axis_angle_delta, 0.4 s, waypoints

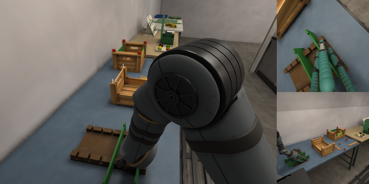R 444 -242 823, 3 -63 -78, -100 -6 0, 40. Base. Camera 394 154 1361, 17 -81 -56, -97 -23 3

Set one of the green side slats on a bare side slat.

position: 0.0 0.0 0.0; rotation: 0.48 -0.77 0.41 0.1; gripper: 0.0
base: 0.0 0.0 0.0
